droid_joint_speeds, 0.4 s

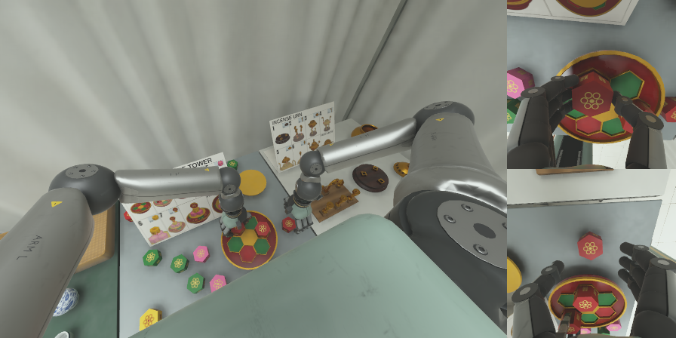R joints 83 67 -121 133 -63 -27 -32, 300 -299 115, 1 0 -100, -100 -4 -1, 84, tips 0 -52 145, 23 50 146, 0 50 147, -23 50 147. L joints 79 -4 -112 93 -70 -12 -83, 374 -74 93, 0 1 -100, 0 -100 -1, 52, tips 0 36 145, 23 -27 146, 0 -33 146, -23 -31 147. Torso joints 829. Base. Camera 123 -34 788, 56 -26 -79, -42 -91 0

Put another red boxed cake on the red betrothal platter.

[0.00, 0.00, 0.00, 0.00, 0.00, 0.00, 0.00, 0.33, 0.000, 0.000, 0.000, 0.000, 0.000, 0.000, 0.000, 0.000, 0.000, 0.000, 0.000, 0.000, -0.03, -0.01, -0.03, -0.05, 0.03, -0.02, -0.03, 0.71, 0.000, 0.000, 0.000, 0.000, 0.000, 0.000, 0.000, 0.000, 0.000, 0.000, 0.000, 0.000, 0.000, 0.000, 0.000, 0.000]
